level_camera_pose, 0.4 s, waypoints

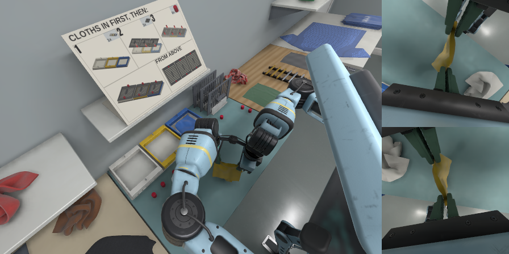R 146 668 335, -20 98 9, 38 0 92, 10. L 58 669 368, 21 97 -10, -38 -1 -92, 4. Base. Camera 821, -7 76 65, 100 9 0
R537667334480598509538500592010 L515667342521597490462499408004 B500500500

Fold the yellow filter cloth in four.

R537667336478598504516500599006 L514667339522597494485498401000
